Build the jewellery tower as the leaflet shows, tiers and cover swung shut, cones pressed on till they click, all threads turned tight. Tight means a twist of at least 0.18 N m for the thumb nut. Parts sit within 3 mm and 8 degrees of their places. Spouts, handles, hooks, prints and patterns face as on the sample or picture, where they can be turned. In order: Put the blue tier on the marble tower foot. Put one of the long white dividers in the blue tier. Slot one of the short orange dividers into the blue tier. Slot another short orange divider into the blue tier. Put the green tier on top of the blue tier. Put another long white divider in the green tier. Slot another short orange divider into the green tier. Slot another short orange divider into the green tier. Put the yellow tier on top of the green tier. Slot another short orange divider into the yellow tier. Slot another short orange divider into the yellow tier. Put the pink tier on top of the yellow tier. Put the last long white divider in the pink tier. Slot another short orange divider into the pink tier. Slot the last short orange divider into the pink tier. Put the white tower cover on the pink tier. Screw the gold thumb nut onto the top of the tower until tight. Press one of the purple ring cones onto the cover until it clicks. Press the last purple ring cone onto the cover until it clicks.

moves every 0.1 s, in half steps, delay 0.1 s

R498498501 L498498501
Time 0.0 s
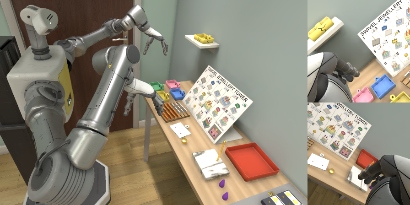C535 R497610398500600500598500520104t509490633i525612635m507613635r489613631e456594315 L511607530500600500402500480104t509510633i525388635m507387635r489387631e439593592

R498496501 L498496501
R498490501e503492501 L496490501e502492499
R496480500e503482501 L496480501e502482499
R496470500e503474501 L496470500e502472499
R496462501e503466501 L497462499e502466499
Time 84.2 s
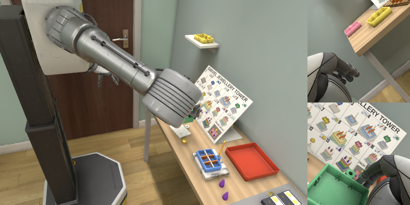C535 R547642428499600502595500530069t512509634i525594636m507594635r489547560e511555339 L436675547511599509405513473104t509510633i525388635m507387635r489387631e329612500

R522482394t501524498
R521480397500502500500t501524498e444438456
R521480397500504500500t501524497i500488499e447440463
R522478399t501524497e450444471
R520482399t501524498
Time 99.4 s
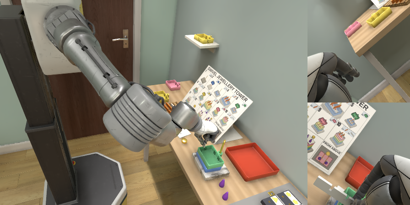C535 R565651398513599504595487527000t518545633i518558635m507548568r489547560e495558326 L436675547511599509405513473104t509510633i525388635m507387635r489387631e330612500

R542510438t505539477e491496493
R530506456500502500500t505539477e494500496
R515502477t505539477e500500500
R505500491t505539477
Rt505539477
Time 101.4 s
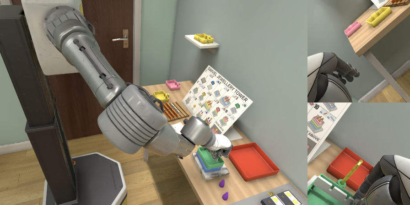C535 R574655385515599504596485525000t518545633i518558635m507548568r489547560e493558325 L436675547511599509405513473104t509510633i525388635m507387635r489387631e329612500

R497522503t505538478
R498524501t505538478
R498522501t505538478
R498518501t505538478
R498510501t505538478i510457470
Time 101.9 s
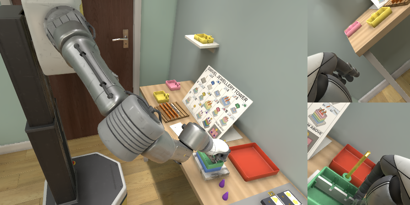C535 R574662385516599504596484524000t518545633i518558635m507548568r489547560e492565326 L436675547511599509405513473104t509510633i525388635m507387635r489387631e329612500

Rt505538478
Rt505538478
Rt505538478
Rt505538478
Rt502521491i505476488
Rt500501500i500499500
Rt500499500i500501500
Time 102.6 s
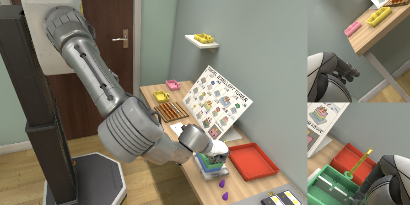C535 R574663385516599504596483524000t518544633i518558635m507548568r489547560e492566326 L436675547511599509405513473104t509510633i525388635m507387635r489387631e329612500

Ri500501500
Rt500500499i500500499
Rt500500499i500500499
Rt499496499i499504499m500500501
Rt499494500i499505500m500501504r500498505
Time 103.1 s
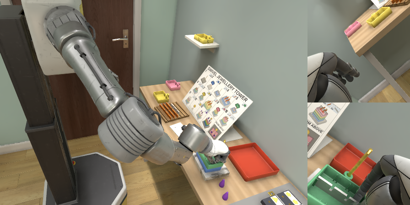C535 R574663385516599504596483524000t517542633i517560635m507548568r489547560e492566326 L436675547511599509405513473104t509510633i525388635m507387635r489387631e329612500

Rt499494501m500499504
Rt500497501m500499508r500499506
R496486501m500499505r500499506
R496464501i500499500m499501504r500499505
R485448510500498500500m499500502r500498504
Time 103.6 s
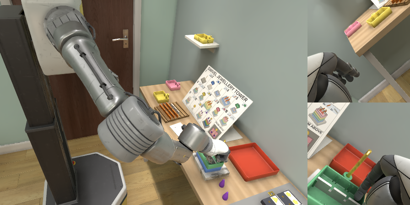C535 R574661385516599504596483524004t516536634i517565635m507547576r489545568e492565326 L436675547511599509405513473104t509510633i525388635m507387635r489387631e329612500

R459450523500496500500m500500502r500499502
R441468547500496500500m500500502e498476494
R439494574501496502500m500500502e512504508
R444510593499494503500e523530521
R446516601499492503500e526546528
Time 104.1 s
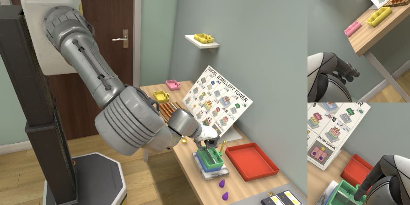C535 R562653397516599505595484527003t516536634i517564635m507548579r489543571e492559324 L435675547511599509405513473104t509510633i525388635m507387635r489387631e329612500

R448516602500492500500m500500501e529554536
R448514602500494500500
R450514602500494500500
R451514604499494503500
R451514604499494503500e533564560
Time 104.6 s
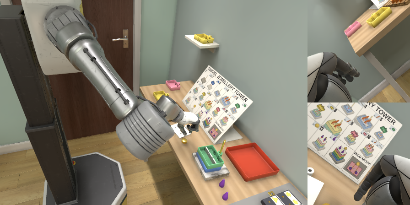C535 R550658424515599505593484533003t516536634i517564635m507547580r489543571e499574334 L436675547511599509405513473104t509510633i525388635m507387635r489387631e330612500

R453514605500494500500e531564567
R456514606500494500500e529564572
R456516606500494500500e525564580
R460514606500494500500e523560585
R465514607500492500500e520556589
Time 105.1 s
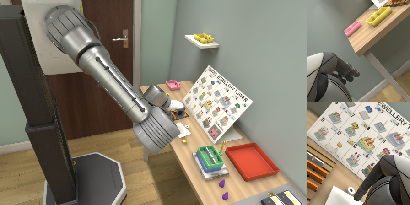C535 R538663452514599505591485538003t516536634i517564635m507547580r489543571e507591352 L436675547510599509405513473104t509510633i525388635m507387635r489387631e330612500

R477512593500494500500e517544581
R489508571500496500500
R500502543500496500500
R500500522
hold
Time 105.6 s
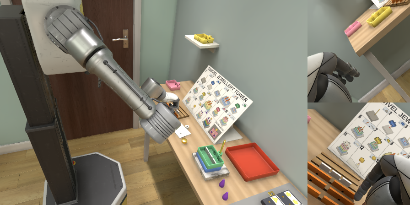C535 R535665471513599505589486542003t516536634i517564635m507547580r489543571e512601371 L436675547511599509405513473104t509510633i525388635m507387635r489387631e330612500

hold
hold
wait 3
R499500498
hold
hold
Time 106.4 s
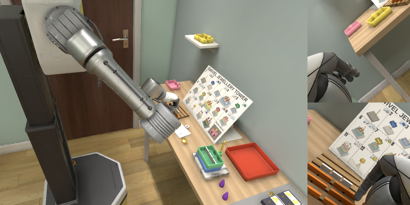C535 R535665472513599506589486542003t516536634i517564635m507547580r489543571e512601371 L435675547511599509405513473104t509510633i525388635m507387635r489387631e330612500

hold
R497510499
R497522497
R497528497
R497528499500500500500
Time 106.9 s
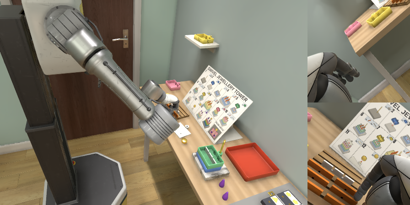C535 R535669471513599506590486542003t516536634i517564635m507547580r489543571e511603371 L435675547511599509405513473104t509510633i525388635m507387635r489387631e330612500

R498528501e496508506
R497524499
R497514499
hold
hold
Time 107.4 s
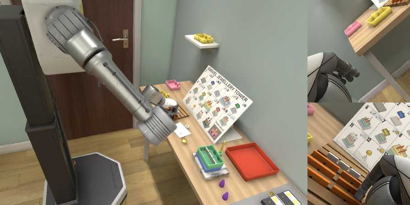C535 R534675471513599506589486542003t516536634i517564635m507547580r489543571e509605372 L436675547511599509405513473104t509510633i525388635m507387635r489387631e330612500

hold
R500498500t500502500i500497500
Rt500503500i500496500
Ri500496500
Rt501503500i501495500
Rt500503500i500495500
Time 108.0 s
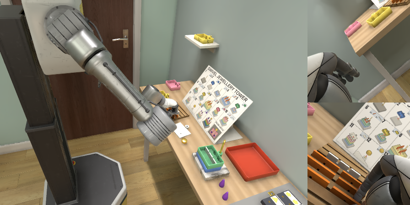C535 R535675471513599506589486542000t517539634i517561636m507547580r489543571e509605372 L435675547511599509405513473104t509510633i525388635m507387635r489387631e330612500

Ri501495500
Rt500503501i500500499
Rt501507498i502490497
Rt503524490i505474488m500500497r500500497
Rt505537479i509460476
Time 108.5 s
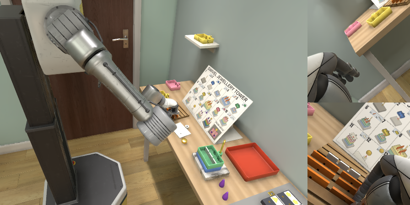C535 R535675471513599506589486542000t517542634i518558636m507548580r489543571e509605372 L435675547511599509405513473104t509510633i525388635m507387635r489387631e330612500

R498490501t505541475i509458471m500500496r500500497
R498476501t506541476i510457472m500500497r500500497
R500458494500504500500t506541476m500500497r500500497
R504442483500510500500t506540476i510457471m500500497r500500497e515476488
R512444470498520501500t505539477i510456471m500500497r500501497
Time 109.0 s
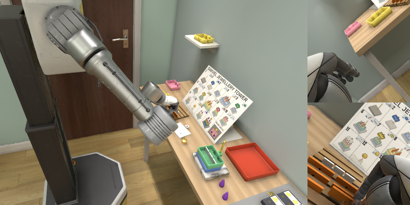C535 R535669470513599506590486540000t518544633i518557636m507548575r489543566e510604371 L435675547511599509405513473104t509510633i525388635m507387635r489387631e330612500

R519462456498532501500t505538477m500500497r500501497
R524480445497538499500t505538477m500500497r500501497
R525488443497540499500t505538477i510455470m500500497e489506487
R525492443497540499500t505538477m500500497r500501498e491504488
R525492443497540499500t505538478m500501497e490506491
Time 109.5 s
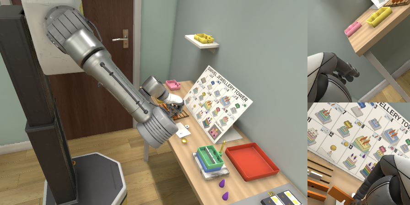C535 R541661457514599501598486512000t518545633i518557636m507548570r489545562e509602367 L435675547511599509405513473104t509510633i525388635m507387635r489387631e329612500

R524492441497540499500t505538478r500502499e490506491
R524492441497540499500t505538478e491506493
R525492443497540499500t505538478e491506495
R525492443496540500500t505538478e492506497
R525492443496542500500t505538478e492506497
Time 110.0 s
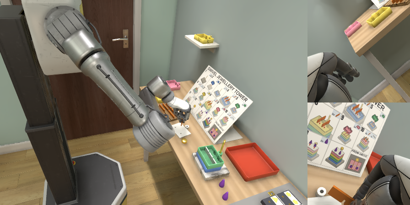C535 R547659442513599494596486476000t518545633i518557636m507549567r489547560e506603364 L435675547511599509405513473104t509510633i525388635m507387635r489387631e329612500

R525492443498542501500t505538478e493506499
R525492443498540501500t504538478e495504498
R525492443496540500500t504538478e495504498
R525492443496540500500t504538478e496504500
R525492443498540501500t504538478e496504500
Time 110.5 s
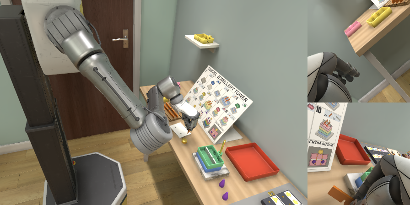C535 R554657426509599489581486443000t518545633i518557636m507549567r489547560e505604362 L435675547511599509405513473104t509510633i525388635m507387635r489387631e330612500

R525492443498540501500t504538478e497502499
R525492443498540501500t504538478e516480496
R525492443498540501500t504538478e539446489
R526490442498540501500t504538478e549428487
R526488442496538501500t504538478e539436491
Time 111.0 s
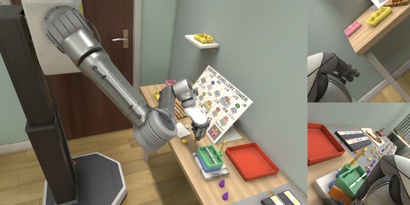C535 R561656410503599486555486417000t518545633i518557636m507549567r489547560e507599360 L435675547511599509405513473104t509510633i525388635m507387635r489387631e330612500

R525490443499538503500t504538478e527452493
R519490451499534503500t504537478e520464496
R516492464498526501500t504537478e514476499
R508494477500516500500t504537478e509488501
R504496490500508500500t504537478
